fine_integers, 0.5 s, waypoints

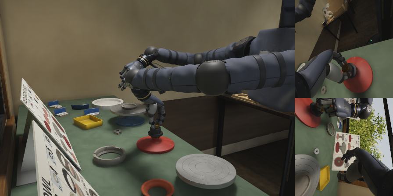R 620 -337 209, 65 -13 -75, 28 96 7, 44, tips 15 17 124, 24 76 125, 6 76 125, -10 41 65, -22 39 59. L 499 -106 97, 0 0 -100, 71 70 0, 29, tips 21 -24 125, 22 -69 125, 5 -66 124, -10 -43 56, -22 -42 51. Base. Camera 644 800 434, -12 -96 -24, -99 12 0
61967,-33679,20863,3704,23845,-460,4357,1478,1735,12416,2428,7590,12495,639,7593,12541,-1001,4063,6544,-2169,3942,5938,49938,-10568,9674,12103,28984,21,2891,2140,-2369,12473,2230,-6928,12522,477,-6592,12431,-1003,-4315,5580,-2189,-4203,5065,0,0,0

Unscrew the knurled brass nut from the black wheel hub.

61976,-33713,20870,3706,23844,-451,4351,1484,1780,12374,2429,7664,12487,640,7575,12536,-1001,4062,6522,-2142,3941,5871,49874,-10678,9702,18269,25590,-22,3587,1531,-2129,12449,2336,-7180,12521,585,-7213,12527,-993,-4093,6418,-2173,-4010,5766,1,0,-2
